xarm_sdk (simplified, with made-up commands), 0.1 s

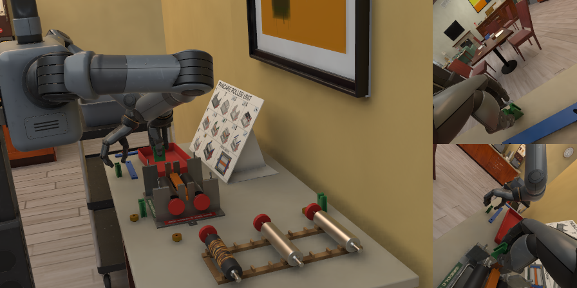R 377 114 144, 3 1 -100, 9 100 1, 11, tips 17 34 123, 25 61 124, 6 61 125, -15 75 121. L 286 367 53, 0 0 -100, 100 -3 0, 29, tips 17 -24 123, 26 -70 124, 6 -70 125, -15 -70 121. Base. Camera -26 -1446 666, 34 89 -31, 92 -38 -8
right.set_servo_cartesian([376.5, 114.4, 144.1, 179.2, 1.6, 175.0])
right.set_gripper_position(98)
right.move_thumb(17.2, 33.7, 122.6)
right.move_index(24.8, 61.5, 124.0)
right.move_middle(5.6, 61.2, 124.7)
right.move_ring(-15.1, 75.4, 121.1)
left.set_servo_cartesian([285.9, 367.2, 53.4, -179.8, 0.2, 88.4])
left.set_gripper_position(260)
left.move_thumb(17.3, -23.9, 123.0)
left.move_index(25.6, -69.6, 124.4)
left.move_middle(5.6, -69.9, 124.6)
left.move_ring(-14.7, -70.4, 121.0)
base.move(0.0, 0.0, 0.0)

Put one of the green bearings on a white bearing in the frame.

right.set_servo_cartesian([376.1, 114.2, 132.5, 178.3, 2.5, 175.6])
right.set_gripper_position(0)
right.move_thumb(19.9, 55.4, 114.5)
right.move_index(23.9, 49.1, 119.6)
right.move_middle(5.6, 51.6, 120.8)
right.move_ring(-15.5, 75.5, 121.1)
left.set_servo_cartesian([285.6, 367.7, 34.2, -179.6, 0.1, 88.4])
left.set_gripper_position(262)
left.move_thumb(17.2, -23.3, 123.4)
left.move_index(25.8, -69.3, 124.4)
left.move_middle(5.6, -69.3, 124.1)
left.move_ring(-15.1, -70.6, 121.1)
